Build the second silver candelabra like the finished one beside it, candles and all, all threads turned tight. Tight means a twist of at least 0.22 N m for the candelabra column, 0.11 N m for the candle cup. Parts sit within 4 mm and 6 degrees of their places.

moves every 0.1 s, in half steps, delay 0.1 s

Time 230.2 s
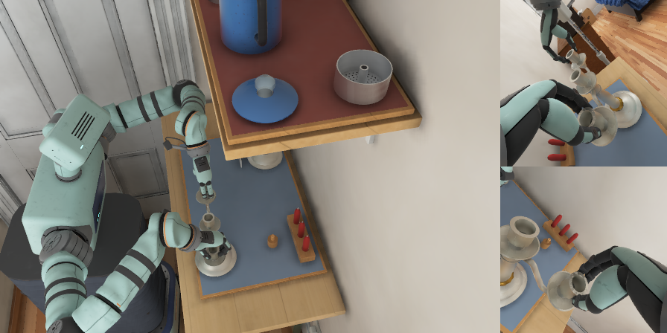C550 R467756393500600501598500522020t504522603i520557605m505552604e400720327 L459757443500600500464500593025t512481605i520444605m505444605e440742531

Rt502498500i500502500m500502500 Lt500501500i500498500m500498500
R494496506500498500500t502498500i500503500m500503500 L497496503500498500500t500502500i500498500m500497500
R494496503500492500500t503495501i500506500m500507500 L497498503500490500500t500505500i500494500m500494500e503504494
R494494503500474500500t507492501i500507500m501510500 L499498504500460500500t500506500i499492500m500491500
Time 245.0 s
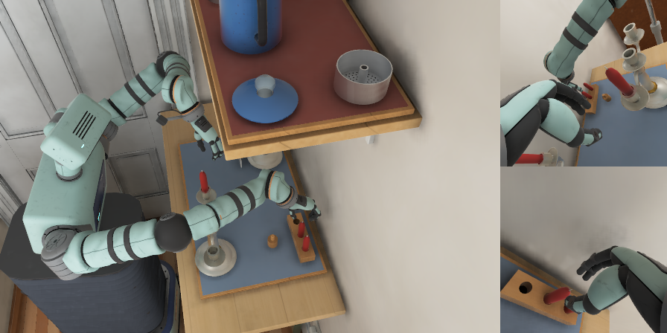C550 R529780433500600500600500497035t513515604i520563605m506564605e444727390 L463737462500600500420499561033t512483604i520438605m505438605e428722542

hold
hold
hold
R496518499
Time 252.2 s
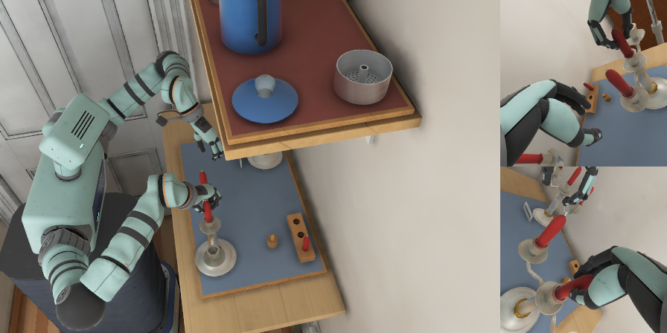C550 R462743418503600500580498560013t513527604i520552605m505552604e407707339 L463737461499600500420499560033t512483604i520438605m505438605e428722542

R497496500500498500500t500505499i499497499m500497499
R497496500500496500500t500499500i500499500m500499500
Ri500501500m500501500
Rt500499500i500502500m500502500
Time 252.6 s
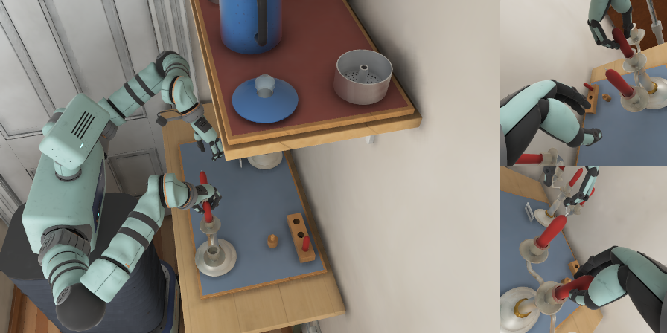C550 R462743418503600500579498561016t513525604i520553605m505553604e407708339 L463737461499600500420499560033t512483604i520438605m505438605e428722542

Rt500499500i500503500m500503500
R499494501t500498500i500503500m500503500
R497476500t500493500i500507500m500507500e496490507
R497456500
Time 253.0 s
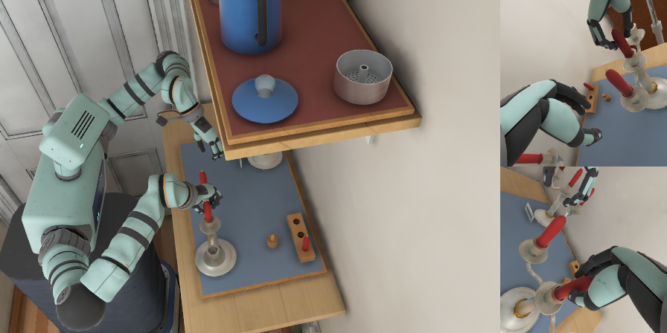C550 R463741418503600500579498561022t512522604i520557605m505557604e407707339 L463737461499600500420499560033t512483604i520438605m505438605e429722542

R496442502500506500500i500505500
R500432503500512500500
R514426502500516500500t500497500i500503500m501503500
R531428502500520500500i500502500m501502500e521480536
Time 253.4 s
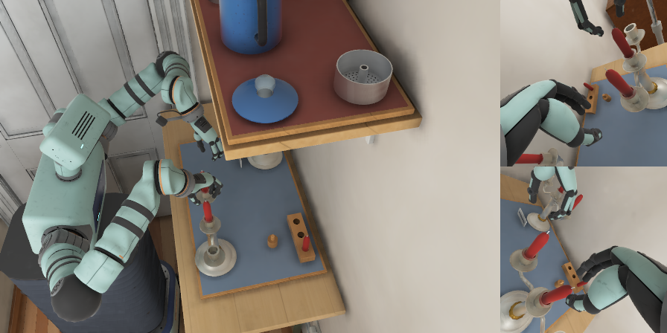C550 R464727418503600500584498555032t512517604i520562605m505562604e406702344 L463737461500600500420499560033t512483604i520438605m505438605e429722542

R558454503500522500500m501502500
R582488503500522500500m500501500
R591516503500524500500m500500501
R591536503500524497500
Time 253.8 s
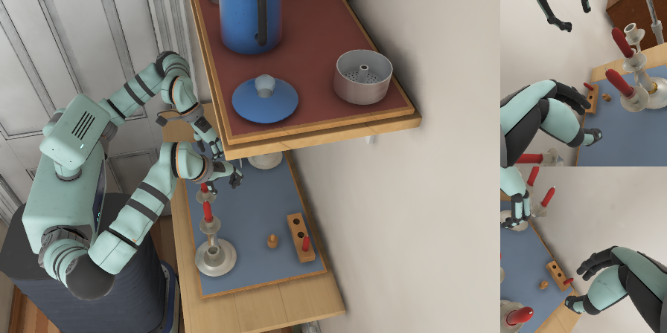C550 R481723419501600500592499540035t512516604i520564605m505564605e414700353 L463737462499600500420499560033t512483604i520438605m505438605e429722542

R586546502500524497500
R584552502500524500500
R579556504501524499500e545516545
R578562502500524497500
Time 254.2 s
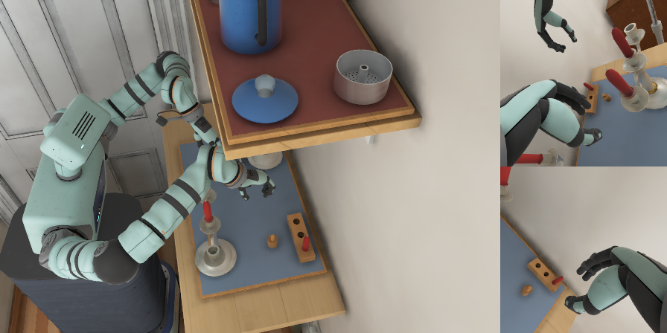C550 R500734419501600500597499522035t512516604i520564605m505563605e424703362 L463737461500600500420499560033t512483604i520438605m505438605e428722542

R575566502500524497500
R574568501501524499500
R571572501500524500500
R565576501499524499500
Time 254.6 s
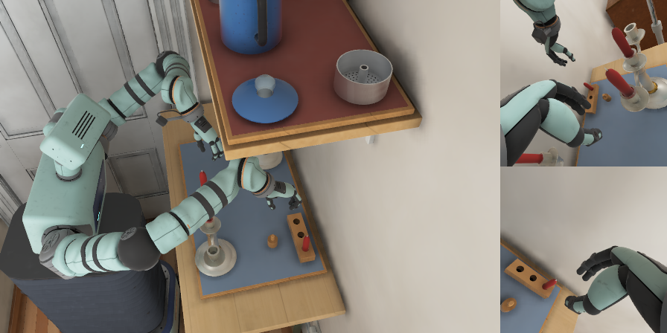C550 R516749420500600500600500504035t512516604i520564605m505563605e434710373 L463737462500600500420499560033t512483604i520438605m505438605e428722542

R559580501500524497500
R554582501500524497500
R544586500499524499500
R533588501501522499500e530552547
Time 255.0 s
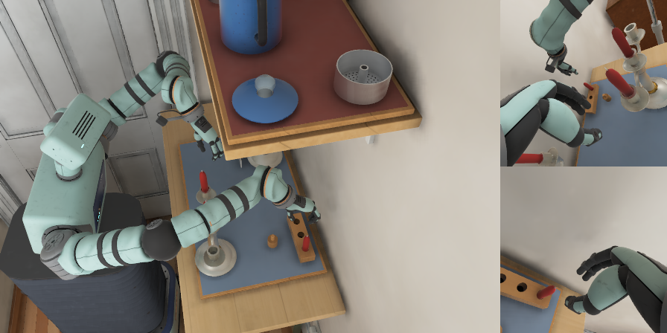C550 R529767420500600499599500485035t512516604i520564605m505563605e442721383 L463737462500600500420499560033t512483604i520438605m505438605e428722542

R518572501501518499500
R506550500499512499500
R499524499499506499500
R497506497
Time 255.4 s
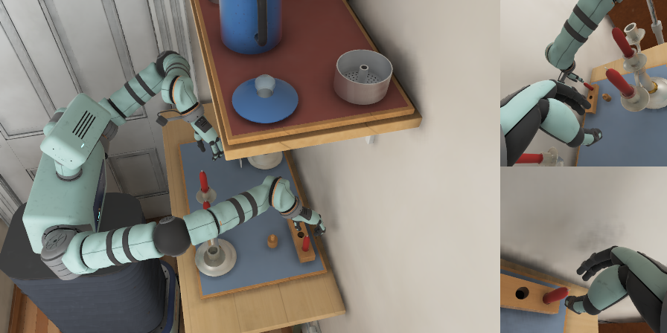C550 R532779421500600500597500476035t512515604i520564605m505563605e444726388 L463737462499600500420499560033t512483604i520438605m505438605e428722542

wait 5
R496496499
hold
hold
R494518497
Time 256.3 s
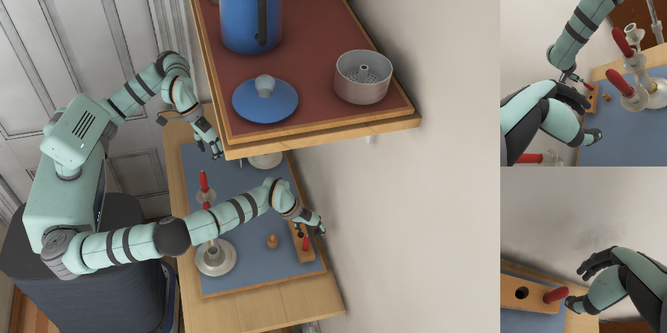C550 R532780420500600500597500476035t512515604i520564605m505563605e444727388 L463737462500600500420499560033t512483604i520438605m505438605e428722542

R496542496
R497552497
R497552497
R496540499
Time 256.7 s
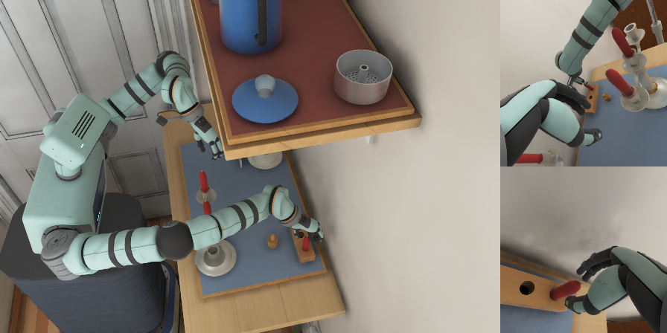C550 R532790420500600499597500476035t512515604i520564605m505563605e446731387 L463737462499600500420499560033t512483604i520438605m505438605e428722542

R494526500503500500500
R496510499
hold
R497496500
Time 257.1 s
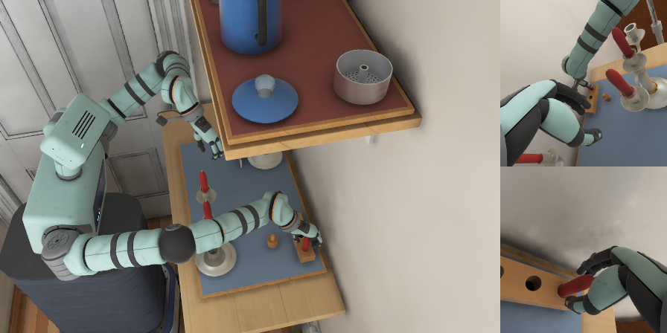C550 R532794420500600501597500476035t512515604i520564605m505563605e446733386 L463737462500600500420499560033t512483604i520438605m505438605e428722542

Rt500502501i500498501m500497500
Rt500508501i500492501m500491500
Rt500511500i500488500m500488500
Rt500513500i500487500m500488500
Rt501504499i500496499m500498499
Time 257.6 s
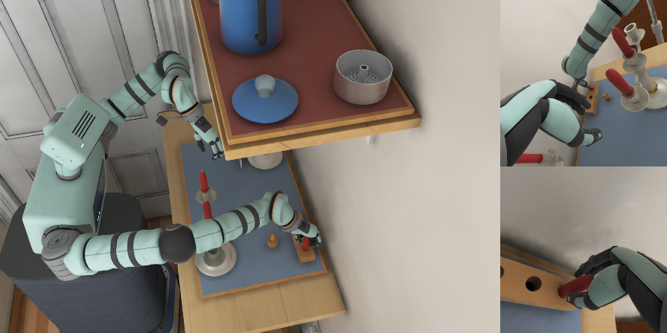C550 R532794420500600501597500476016t512525605i520553606m506553606e446733387 L463737462499600500420499560033t512483604i520438605m505438605e428722542

Rt501508497i499496498m500497498
Rt502513495i499495497m499495496
Rt501513496i499494498m499494498
R496494499t501509497m500495498
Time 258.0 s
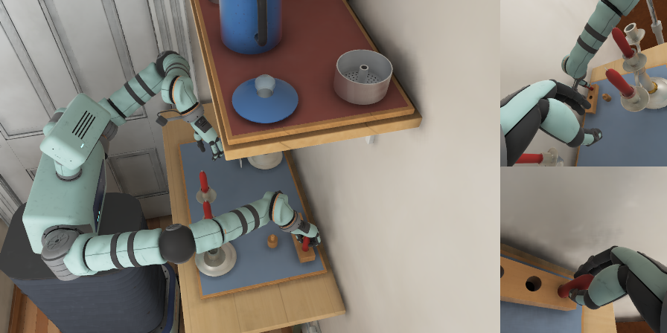C550 R532794420500600501597500476013t513527604i520553605m505552604e446733387 L463737462499600500420499560033t512483604i520438605m505438605e428722542

R496478499
R496462499t500509497
R496452499499498499500t500510497
R489446497499494499500
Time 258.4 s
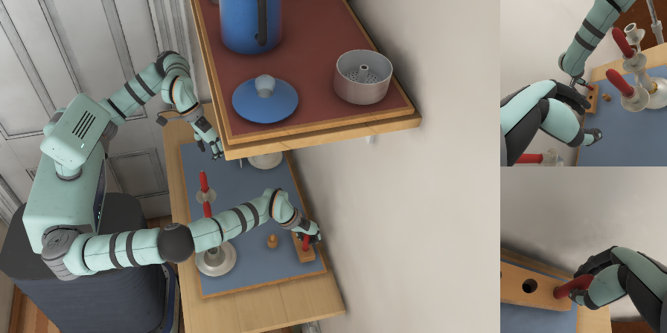C550 R532788420500600500597500476013t513526604i520552605m506552605e445730386 L463737462499600500420499560033t512483604i520438605m505438605e428722542

R469442490500490500500t501511497e484458471
R449436479500488500500i499494498e470440453
R433430472500488500500e463442437
R426426471501486501500e457448432
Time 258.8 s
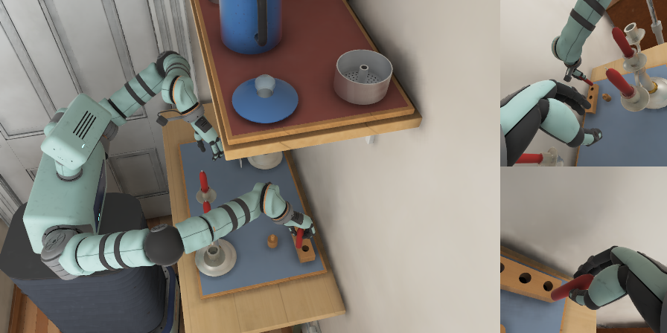C550 R522775416501600500599499485013t512526604i520552605m506552605e438717375 L463737462499600500420499560033t512483604i520438605m505438605e428722542

R424426469500486503500
R424428469499486501500
R423430471499484501500
R423428471500484503500
